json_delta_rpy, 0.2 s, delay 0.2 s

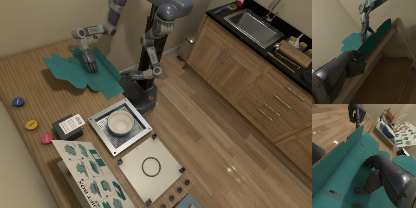R 446 -34 796, 1 1 -100, 1 100 1, 81, tips 15 -2 124, 21 94 125, 5 94 124, -12 95 122, -28 96 107. L 291 189 784, 39 -30 -87, -69 54 -49, 0, tips 33 -78 94, 28 -110 121, 6 -40 64, -10 -38 59, -22 -38 54. Base. Camera 866 848 1814, -49 -30 -82, -74 64 21

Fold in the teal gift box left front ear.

{"right": {"grip": 0.81}, "left": {"position": {"x": 21.9, "y": 4.1, "z": 7.3}, "rotation": {"roll": 2.9, "pitch": 2.9, "yaw": -4.8}}}
